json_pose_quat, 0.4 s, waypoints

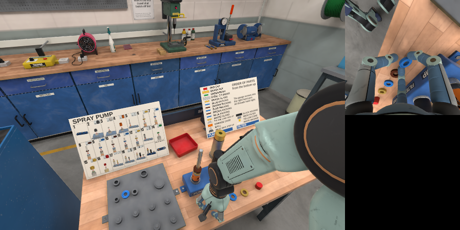R 310 70 10, 1 0 -100, 93 37 1, 28, tips 0 -20 144, 21 8 146, -22 9 146. Base. Camera 63 213 669, 78 2 -62, 3 -100 0
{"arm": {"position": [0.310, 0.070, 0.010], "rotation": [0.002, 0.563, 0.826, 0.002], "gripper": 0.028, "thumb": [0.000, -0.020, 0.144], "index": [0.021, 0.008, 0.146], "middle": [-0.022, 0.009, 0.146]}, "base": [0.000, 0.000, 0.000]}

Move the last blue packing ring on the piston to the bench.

{"arm": {"position": [0.309, 0.069, 0.005], "rotation": [0.003, 0.563, 0.826, 0.003], "gripper": 0.013, "thumb": [0.000, -0.020, 0.145], "index": [0.014, 0.008, 0.144], "middle": [-0.015, 0.009, 0.144]}}
